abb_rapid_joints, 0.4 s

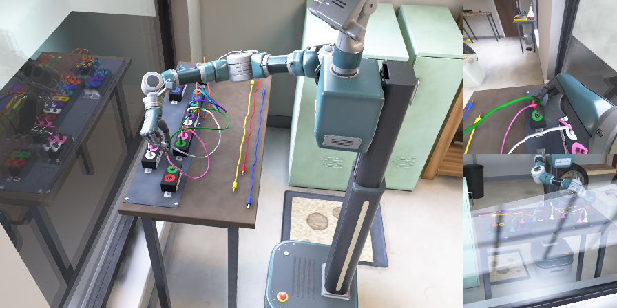R joints 70 18 -67 53 115 -79 -29, 577 45 144, -56 23 -80, 37 93 1, 0, tips 7 38 122, 16 58 124, 6 45 63, -10 43 56, -22 42 51. Torso joints 742. Base. Camera 196 1061 1120, 12 -72 -69, -99 -16 0
MoveAbsJ [69.8,17.7,-67.2,53.2,114.6,-79.2,-28.8], vmax, fine, tool0;
g_MoveTo 0.0;
Set_thumb [7.4,37.6,122.2];
Set_index [16.3,58.4,124.4];
Set_middle [6.5,44.9,62.7];
Set_ring [-10.0,43.4,55.5];
Set_little [-21.9,41.8,50.7];
Set_torso [741.6];
Set_base [0.0,0.0,0.0];

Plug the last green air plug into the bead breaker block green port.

MoveAbsJ [65.0,16.0,-66.3,48.3,113.8,-76.4,-31.8], vmax, fine, tool0;
Set_thumb [15.4,45.7,120.1];
Set_index [17.5,50.4,122.5];
Set_middle [6.4,44.9,62.7];
Set_ring [-10.1,43.7,55.4];
Set_little [-21.5,41.8,50.7];
Set_base [-0.1,0.0,0.0];
